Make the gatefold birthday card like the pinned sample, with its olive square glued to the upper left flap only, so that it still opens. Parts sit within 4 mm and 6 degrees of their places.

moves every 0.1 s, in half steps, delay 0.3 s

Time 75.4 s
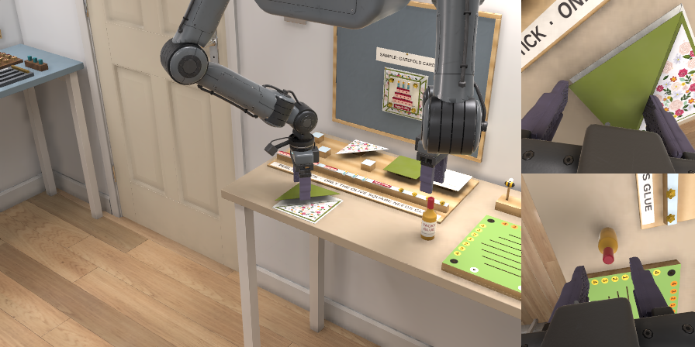C529 R596706594500600500563500578050e578625508 L521739649500600500512500401091e451631621

hold
hold
hold
hold
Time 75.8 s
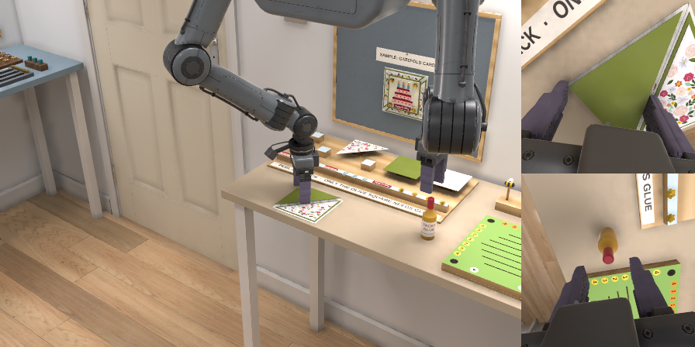C529 R596706594500600500563500578050e578625508 L520741649500600500512500401091e453632622

L498498501
L494496509
L488494519
L483496527
L483502529
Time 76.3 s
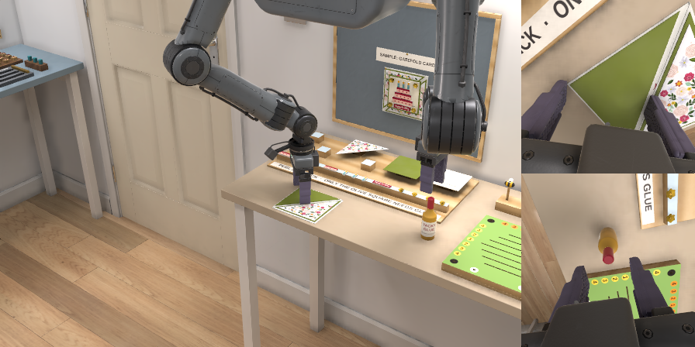C529 R596706594500600500563500578050e578625508 L520741649500600500512500401094e453632622

L489510521
L498512508e510504496
L501508502
L500502500
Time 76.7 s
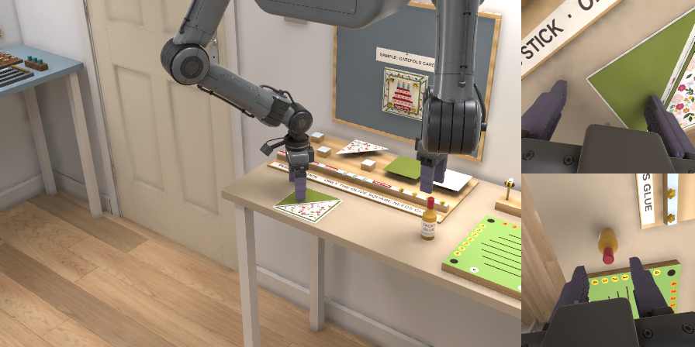C529 R595706594500600500563500578050e578625508 L517741655500600500512500401094e452632622

L500488500502500499500
L503470501502500499495
L509448511
L522436524
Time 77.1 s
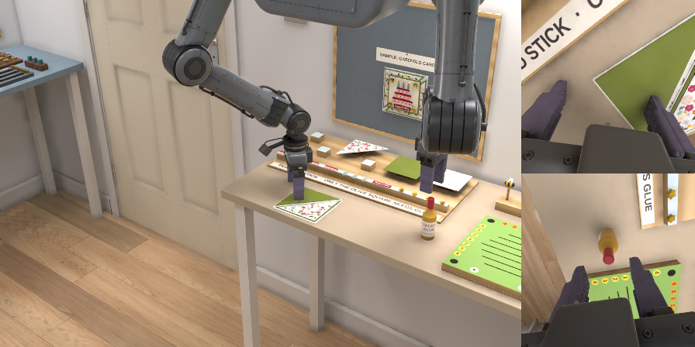C529 R596706594500600500563500578050e578625508 L517742655500600499512499401094e453632621

L545450550
L565472572
R503500501499500498500 L576486585
L576492585
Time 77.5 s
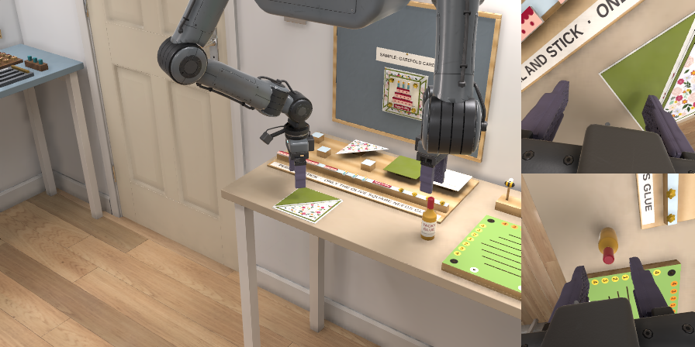C529 R595706594500600500563500578050e578625508 L519731658500600500512500401089e451630619

R500500500 L574494583
L576494585
L576492585
L574492583
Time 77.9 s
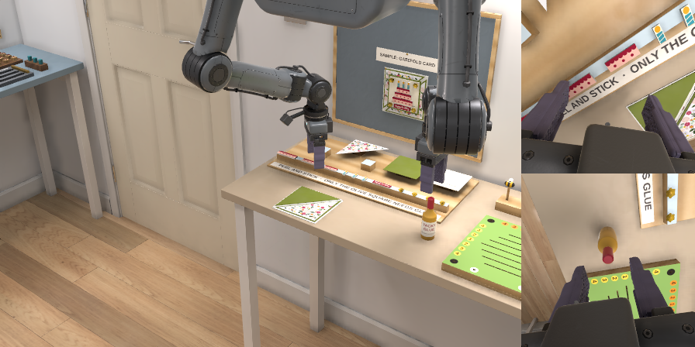C529 R596706594500600500563500578050e580626508 L536727677500600500512500401089e471640628

L572492580
L567492574
L549494557
L531498535
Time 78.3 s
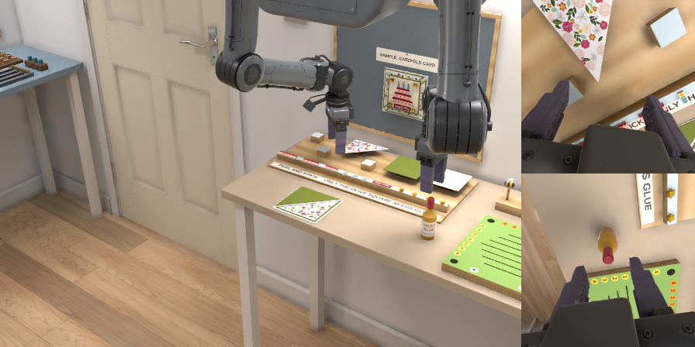C529 R596706594500600500563500578050e580626508 L553726696500600500512500401089e489644642

L514500515
hold
hold
hold
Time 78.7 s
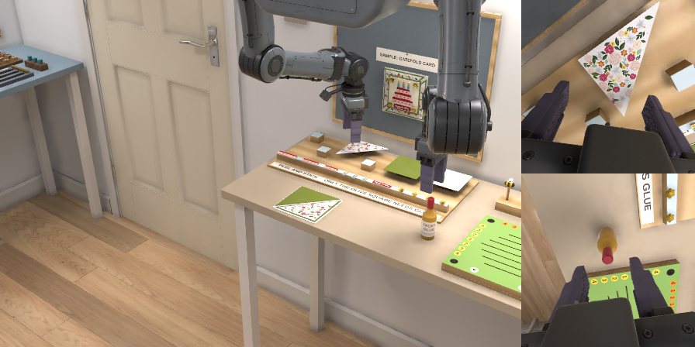C529 R596706594500600500563500578050e580626508 L562725707500600500512500401089e498643650

hold
L503510501
L507520500
L513530502
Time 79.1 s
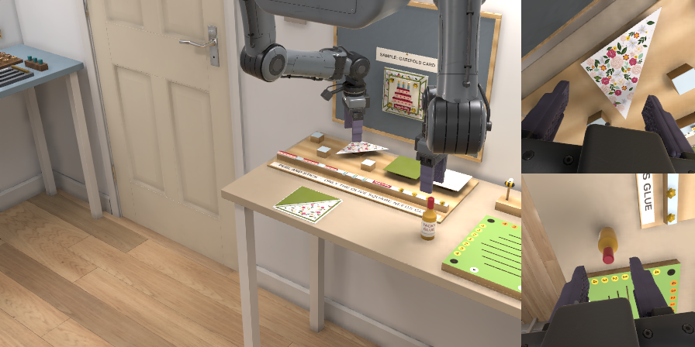C529 R596706594500600500563500578050e580626508 L562725707500600500512500401089e498643650

L515536502
L511530503
L504522500
L502518499
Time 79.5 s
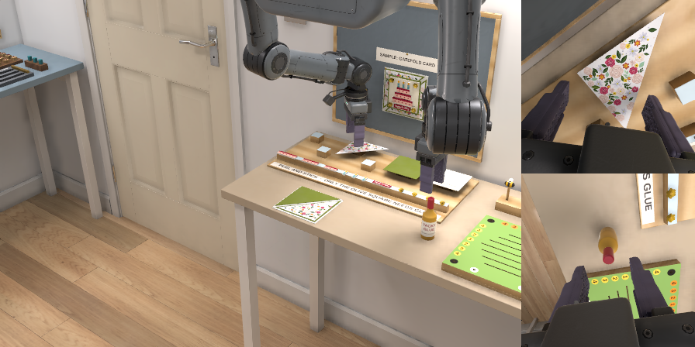C529 R596706594500600500563500578050e580626508 L565731707500600500512500401089e501642654

L500514500
L500506500
L500502500
L500500500500500500493
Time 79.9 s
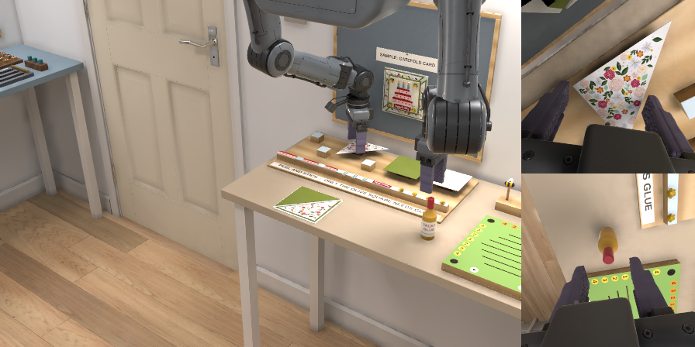C529 R596706594500600500563500578050e580626508 L565735707500600500512500401089e502641656

hold
hold
hold
hold
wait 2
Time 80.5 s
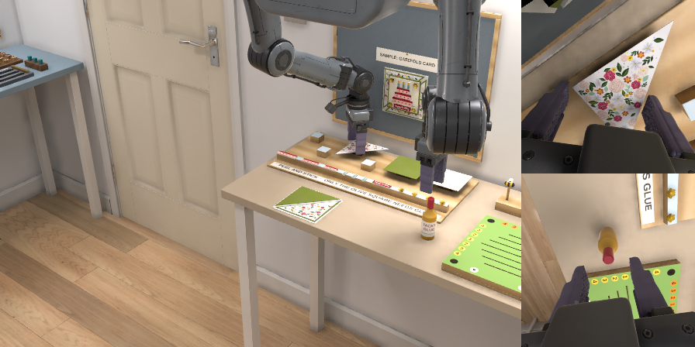C529 R596706594500600500563500578050e580626508 L565735707500600500512500401088e502641656

hold
L499486498
L497470495
L489460486
L480456475
L463470450
